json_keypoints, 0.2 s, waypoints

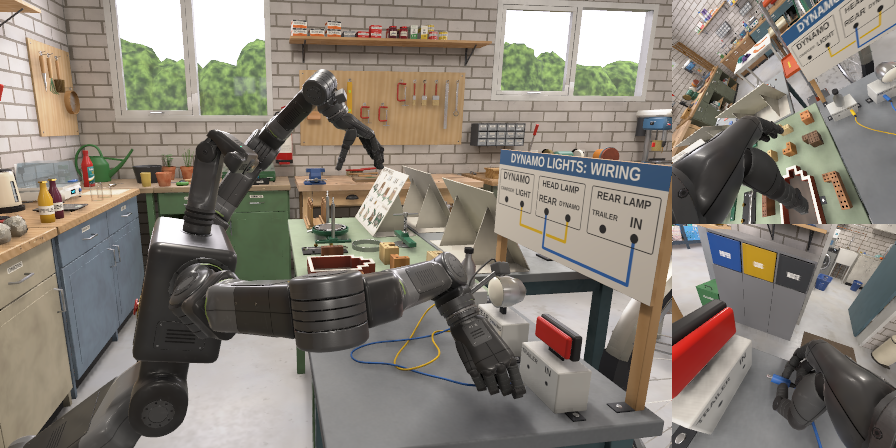R 549 -485 31, 39 -9 -92, -22 -97 0, 1, tips 18 35 106, 19 57 108, 7 45 63, -10 43 56, -22 42 52. L 500 64 367, 0 0 -100, -100 0 0, 96, tips 15 12 123, 21 -106 124, 4 -106 125, -13 -107 122, -28 -104 102. Base. Camera 52 -1004 468, 33 92 -22, 94 -34 0
{"right": {"points": [501.8, -473.5, 140.6, 551.1, -474.3, 30.7, 546.4, -494.9, 30.7], "thumb": [18.2, 34.6, 106.0], "index": [18.8, 56.6, 107.7], "middle": [6.6, 44.8, 63.0], "ring": [-10.2, 42.6, 56.0], "little": [-22.2, 42.1, 51.6]}, "left": {"points": [500.4, 64.0, 487.2, 442.2, 64.1, 367.3, 558.2, 64.2, 367.1], "thumb": [15.0, 12.0, 123.1], "index": [21.1, -105.6, 124.2], "middle": [4.0, -106.2, 125.3], "ring": [-12.5, -106.9, 121.5], "little": [-28.1, -104.4, 102.2]}, "base": [0.0, 0.0, 0.000]}

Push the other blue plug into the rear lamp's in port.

{"right": {"points": [513.1, -476.6, 140.0, 562.2, -477.9, 30.1, 557.8, -497.4, 30.1], "thumb": [19.2, 44.6, 101.0], "index": [19.8, 47.6, 102.7], "middle": [6.6, 44.1, 63.6], "ring": [-10.2, 42.6, 57.0], "little": [-21.1, 41.2, 51.4]}, "left": {"points": [500.4, 63.9, 487.2, 442.1, 63.9, 367.4, 558.1, 64.1, 367.0]}}
